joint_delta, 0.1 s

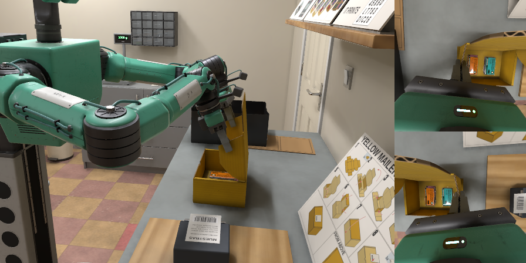R joints 85 32 -81 108 64 -87 65, 623 -78 194, 42 6 -90, 17 -99 1, 2. L joints 75 40 -67 110 62 -94 55, 626 161 195, 41 -4 -91, -14 -99 -2, 2. Torso joints 666. Base. Camera 672 -1046 565, -13 94 -32, 99 15 2

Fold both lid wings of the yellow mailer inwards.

R492484495518455472614498 L491486495523448476609498 B500500500
